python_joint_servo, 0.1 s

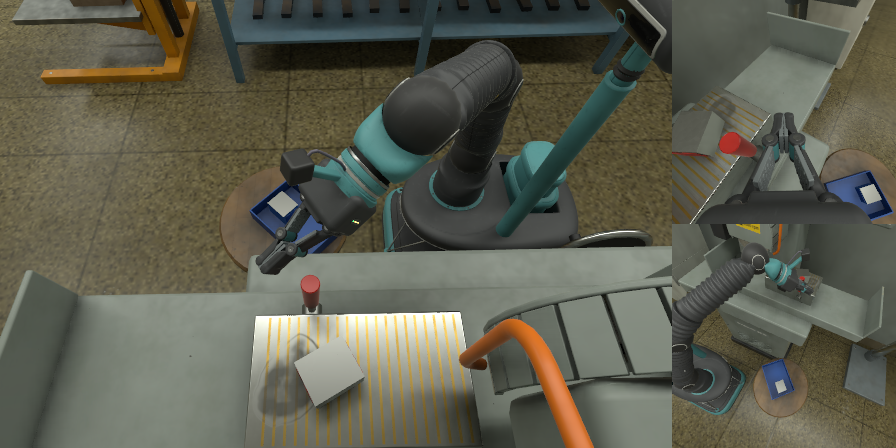R joints -55 19 45 158 -61 23, 521 518 1059, 72 45 -53, 53 -85 0, 0. Torso joints 142. Camera 440 701 1485, 1 -48 -88, -100 1 -2
arm.servo_j([-0.952, 0.339, 0.789, 2.763, -1.065, 0.407])
arm.gripper.move(0.000)
torso.move(0.142)

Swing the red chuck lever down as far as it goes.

arm.servo_j([-0.975, 0.365, 0.753, 2.744, -1.081, 0.425])
